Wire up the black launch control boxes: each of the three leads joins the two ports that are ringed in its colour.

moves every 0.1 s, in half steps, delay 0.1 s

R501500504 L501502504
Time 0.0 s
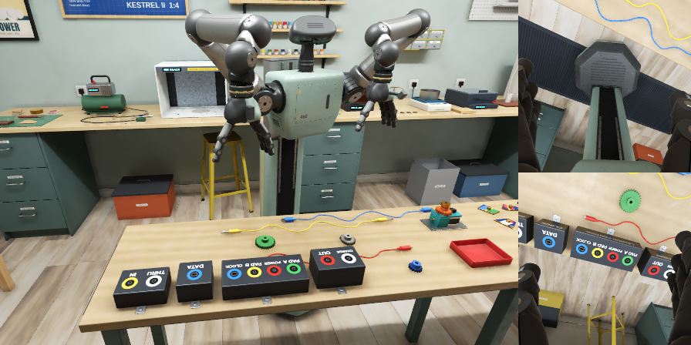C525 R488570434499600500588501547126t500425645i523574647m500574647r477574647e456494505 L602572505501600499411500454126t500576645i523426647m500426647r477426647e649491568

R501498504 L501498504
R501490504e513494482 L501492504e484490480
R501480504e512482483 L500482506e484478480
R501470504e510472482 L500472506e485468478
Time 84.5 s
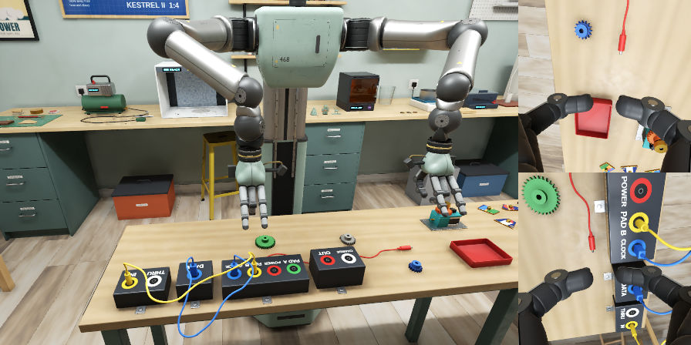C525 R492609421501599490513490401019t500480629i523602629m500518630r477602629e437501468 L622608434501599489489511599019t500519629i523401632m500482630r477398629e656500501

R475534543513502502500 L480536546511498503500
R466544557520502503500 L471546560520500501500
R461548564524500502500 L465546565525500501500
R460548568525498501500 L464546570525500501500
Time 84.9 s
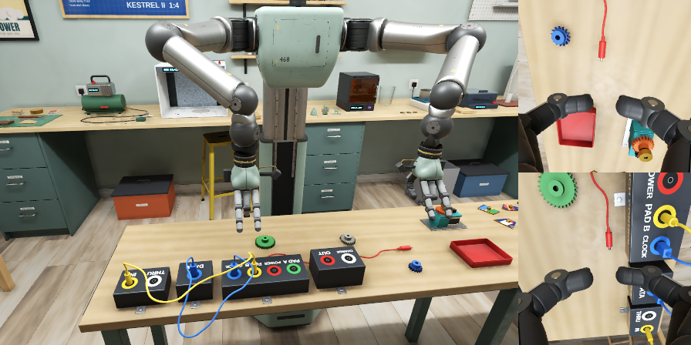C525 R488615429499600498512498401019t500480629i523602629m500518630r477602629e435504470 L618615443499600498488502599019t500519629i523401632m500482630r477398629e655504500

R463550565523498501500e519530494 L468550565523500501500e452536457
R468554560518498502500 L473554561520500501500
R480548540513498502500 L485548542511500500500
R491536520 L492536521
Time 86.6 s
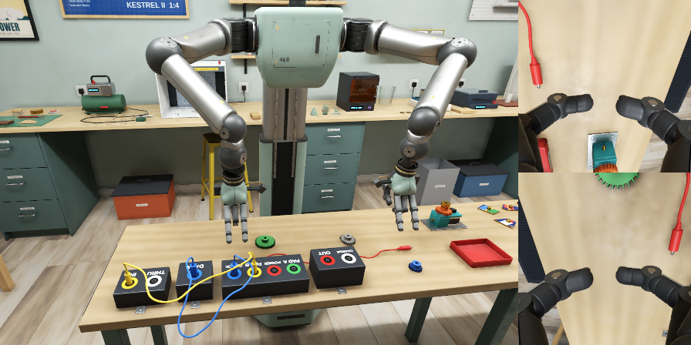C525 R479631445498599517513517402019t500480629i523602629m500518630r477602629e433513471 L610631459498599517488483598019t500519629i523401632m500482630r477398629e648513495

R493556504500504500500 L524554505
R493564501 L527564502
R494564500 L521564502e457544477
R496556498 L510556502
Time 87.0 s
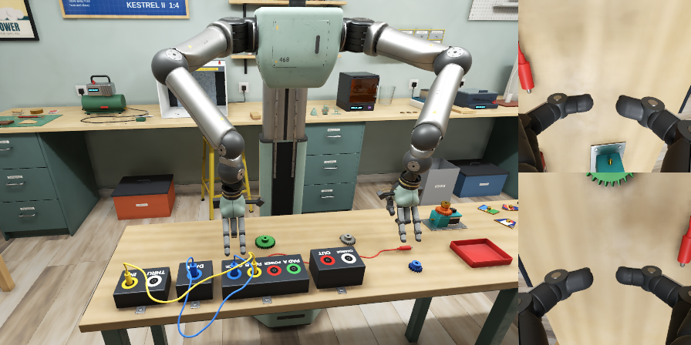C525 R478643445499598517511517402019t500480629i523602629m500518630r477602629e436520471 L615643459498598518489482598019t500519629i523401632m500482630r477398629e647519495

R497548500e554538488 L504548502
R498538504500502500500 L501540504
R498518516 L500522511
R495506532 L498506524
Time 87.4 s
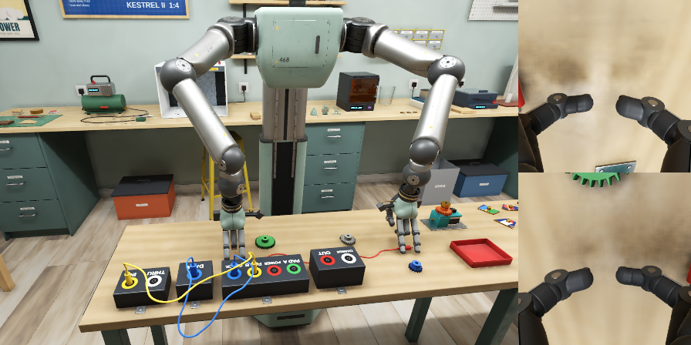C525 R477653444499598518510518402019t500480629i523602629m500518630r477602629e441526471 L616653458498598517489483598019t500519629i523401632m500482630r477398629e642525494

R494502547 L497500535i500498498
R493500554 L497500541i500497498
R491500555 L496502542
R493502554 L496502542i500496496
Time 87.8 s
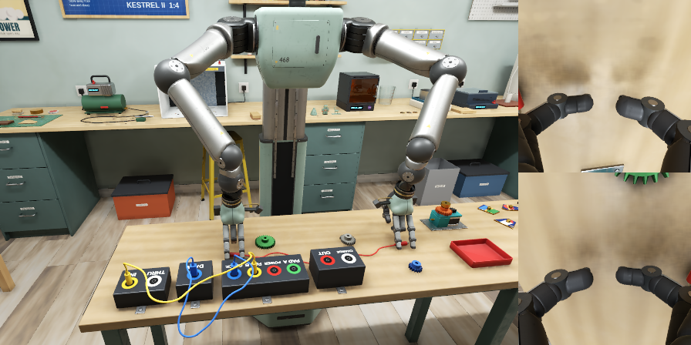C525 R476653453499599517510517402019t500480629i523602629m500518630r477602629e436526473 L615653465498599517489483598019t500519629i523399631m500482630r477398629e646526497

R494502555e501506501 L496500542i500498498
R494502552 L497500541
R494502547e497514508 L497502535i500501501
R494500541e494520511 L498498527i500501501
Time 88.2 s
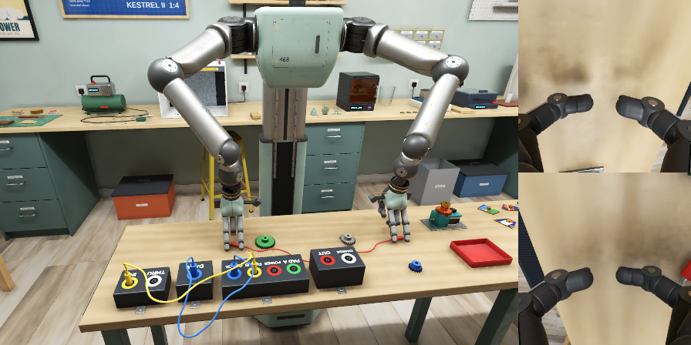C525 R475653464499599517510517402019t500480629i523603629m500518630r477602629e431526476 L614653473498599517489483598019t500519629i523396628m500482630r477398629e650526500

R495484518e500508503 L500484511e489494486
R500468494499500501500e510492490 L500470494e486484480
R511460473494506505500 L495460472495496494500
R520462462488514511500 L489462459491490487500
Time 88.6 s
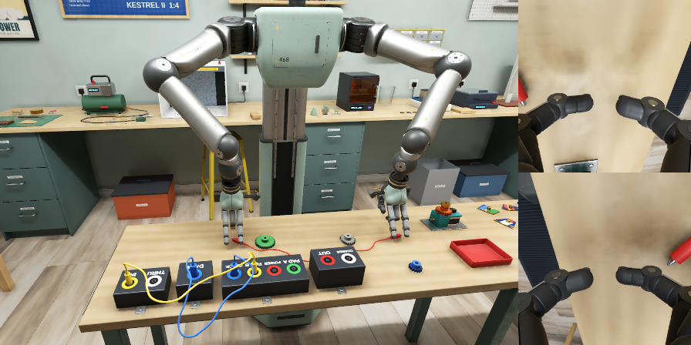C525 R475648466498599516509516402019t500480629i523603629m500518630r477602629e427526479 L614648474499599516488484598019t500519629i523397629m500482630r477398629e652523501

R527476456484518515500 L483476453488484481500
R531490454481522518500 L478490450486482480500e445522459
R531498454480522519500 L478498447485480478500e436532458
R530498456481522518500 L479500451485482478500
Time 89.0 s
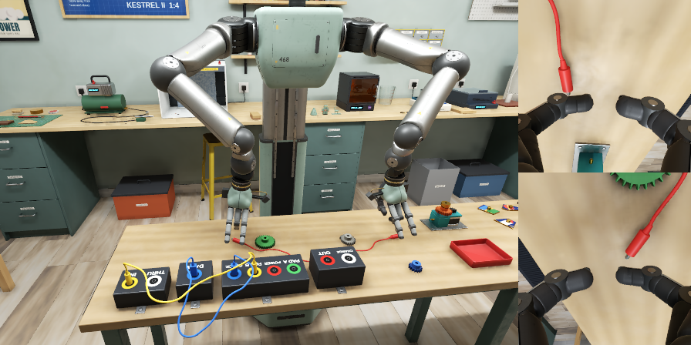C525 R481644455488599505493504400019t500480629i523603629m500518630r477602629e433525474 L610643462511599507475496597019t500519629i523397629m500482630r477398629e647522496

R524500467484516515500 L481498463488486481500
R515500481488512511500 L487498477491490487500
R507500493 L493500493
hold
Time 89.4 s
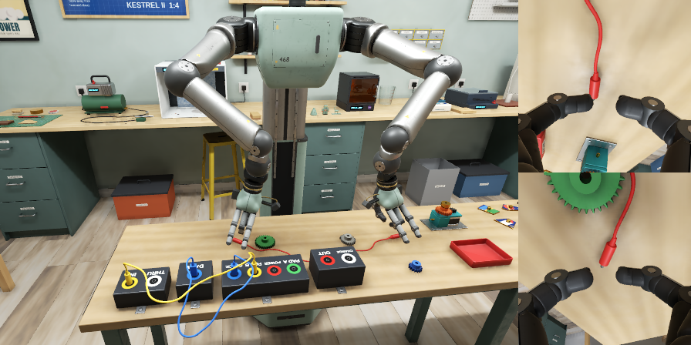C525 R485643448479598497482493402019t500480629i523603629m500518630r477602629e444527470 L607643454522598501466507594019t500519629i523397629m500482630r477398629e638525490

hold
hold
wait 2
L503500503
hold
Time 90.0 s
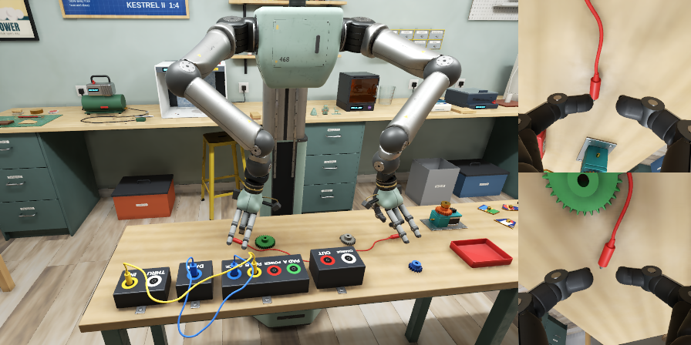C525 R485643448479598497482493402019t500480629i523603629m500518630r477602629e445527470 L607643454522598500466507594019t500519629i523397629m500482630r477398629e637525490

hold
hold
R497512500t500498500m500502500 L504510502499506499500t500501500m500499500
R496528493500498500500 L510522499499516499500
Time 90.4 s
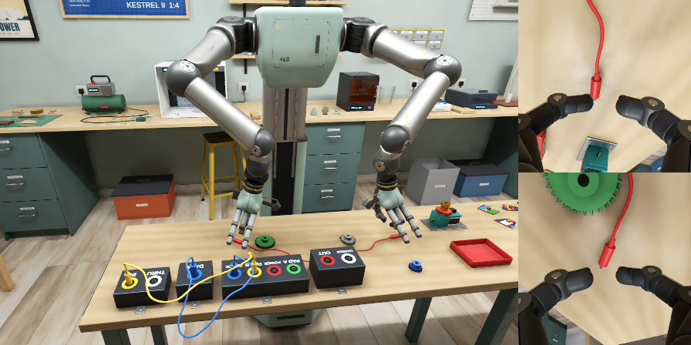C525 R485644448479598497482493402020t500480629i523603629m500518630r477602629e445527470 L607643453522598500467507594019t500519629i523397629m500482630r477398629e638525490

R495542489500496500500e530540505 L517534498500526500500
R493550487499494501500 L520540495500532500500
R495544494 L516542496500528500500
R497532500500498500500 L510540499500520500500
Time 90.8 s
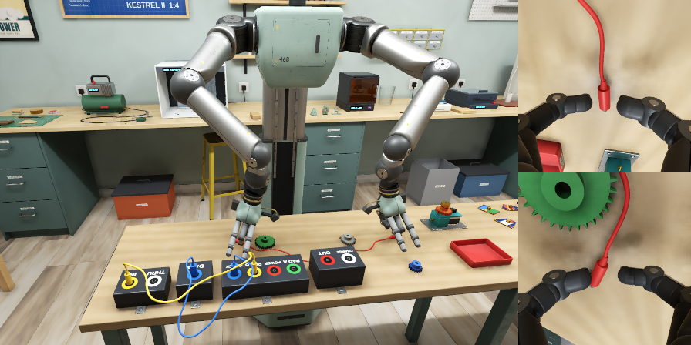C525 R484653444478598496485493401023t500479629i523603629m500519630r477602629e447533471 L611651452522598496486507599021t500520629i523397629m500481630r477398629e637527491

R499524501 L506534503
R498520504 L503526503
R498512504 L498514504
L500508503
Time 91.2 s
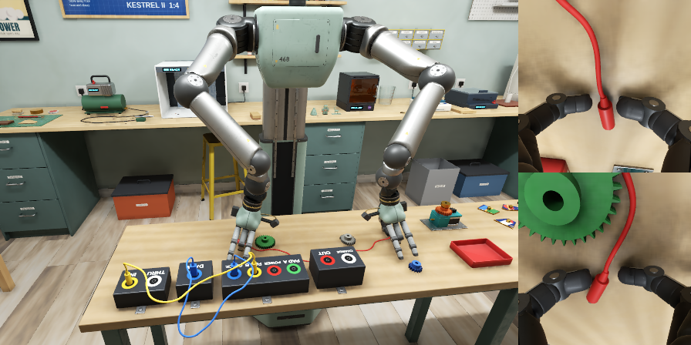C525 R484657444479598496486493401022t500480627i523603629m500520630r477602629e449536472 L612657452521598495492507599021t500520628i523397629m500481630r477398629e635531491

hold
Rt500498503 Lt500501502
Rt500500502m500499500 L499504501499500499500t500500502m500502500
R500504500t500503502m500495500 L497502503t500497502m500505500
R500500500 L496502501
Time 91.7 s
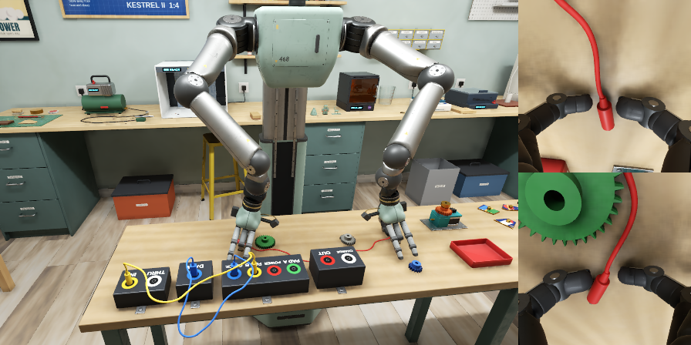C525 R484657444479598497486494401021t500480627i523603629m500519630r477602629e449536472 L612657452521598495492507599019t500519627i523397629m500482630r477398629e635531491

R500502500t500503502m500495500 L496504501t500497501m500505500
Rt500503501m500495500 Lt500497501m500505500
R500504503m500495500 L498506504m500505500
Rt500503501m500495500 Lt500498501m500505500
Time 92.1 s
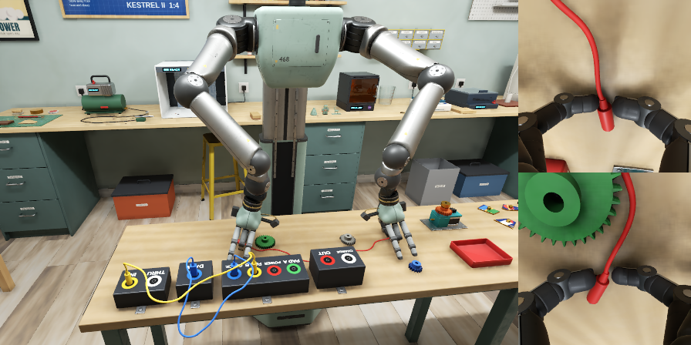C525 R484657444479598497486493401012t500483628i523603629m500513630r477602629e449536472 L611657452521598495492507599010t500516627i523397629m500488630r477398629e635531491

Rt500503501m500495500 Lt500498501m500502500
Rt500498501m500499500 L499506501500500500500t500501501m500501499r500500501
Rt500499500i500498502m500498498r500498502 Lt500499500i500504504m500504498r500503503
Rt500501499i500494505m500496497r500495504 Li500506505m500505497r500506505
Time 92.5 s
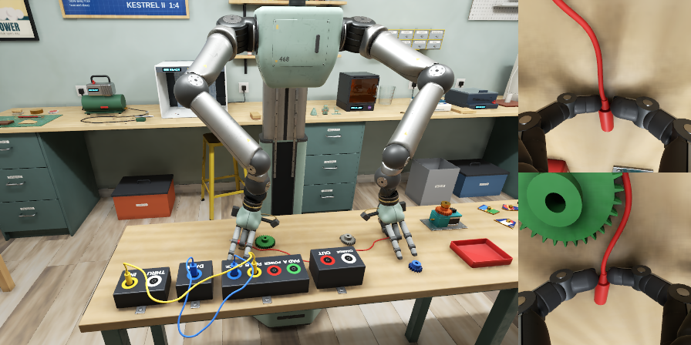C525 R484657444479598496486493401007t500485628i523603629m500510631r477602629e449536472 L611657452521598495492507599007t500515627i523398629m500490630r477397629e635531491

Rt500503500m500494497r500494505 L500504503t500498500i500506505m500506497r500506505
Rt500503500i500494505r500494505 Li500506505m500504498r500506505
Rt500503500i500494505r500494505 Lt500498500i500506505r500506505
Rt500503500i500494505r500493505 Lt500497500i500506505m500503499r500507505
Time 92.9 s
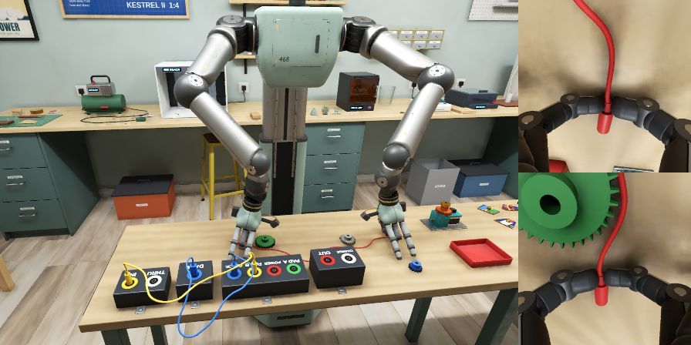C525 R484657444479598496486493401003t500486627i523598633m500506629r477596634e449536472 L611657452521598495492507599004t500515627i523402633m500493629r477404635e635531491

R497498503i500494505m500496499r500493504 L500500503i500508506r500507505
R497494503i500493505r500493504 L501494504i500508506r500507504e478500485
R498486504i500493505r500493504 L501488504t500496499m500504499r500506504
R498480504i500496503m500497499r500494503 L500480506t500497499m500503499r500505503
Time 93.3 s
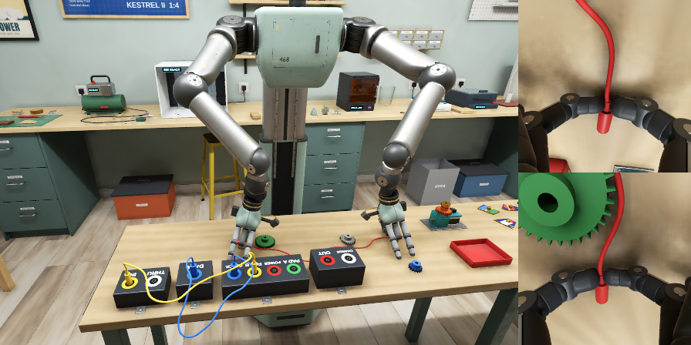C525 R484656444479598496486493401002t500487628i523593637m500506630r477588640e449536472 L611656451521598494492508599003t500514628i523407637m500493629r477412640e635530491

R498472504t500502500r500497502 L500472506i500501501m500503500
R498466504i500502498m500498499r500502499 L500466503t500499500i500498498r500499499
R500464503i500504497r500504498e512480489 L500462503i500496497m500503499r500497498
R500466503m500497499r500505497 L500464503i500495496r500496497
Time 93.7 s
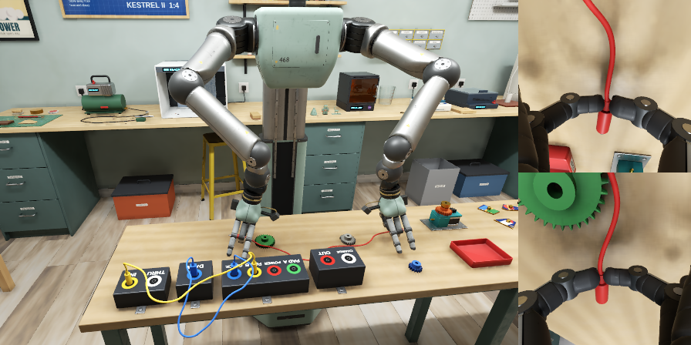C525 R484650444479598496486493401002t500487628i523590639m500507630r477585641e446533471 L611650452521598495492507599003t500513628i523411640m500492631r477415642e638527491

R500478503 L501478504r500496497
hold
R498500504i500504497r500502499
hold
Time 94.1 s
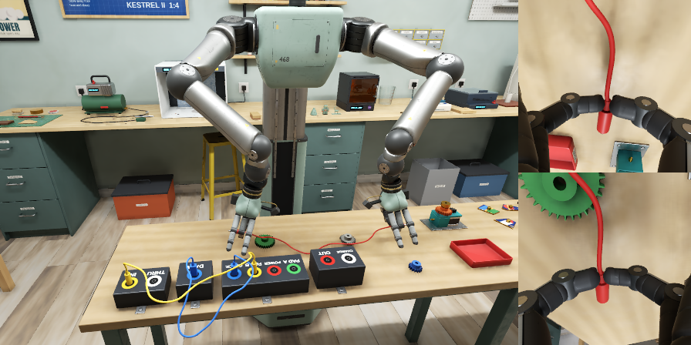C525 R484646444479598496486493401002t500487629i523592638m500506630r477589639e445529471 L611646452521598495492507599003t500514628i523410639m500493631r477411639e639524491

R498500504t500503499m500496498 L500498503t500497499i500495496m500505498
R498488504497500494500t500504498i500499500m500495497r500497502 L500484503497498506500i500496497m500506497r500502502
R500472503492502486500i500498502r500494503 L500464500494494511500t500496499i500498498r500505503
R499454501488504478500i500497502m500494497r500494504 L499440499491490517500i500499499r500507504
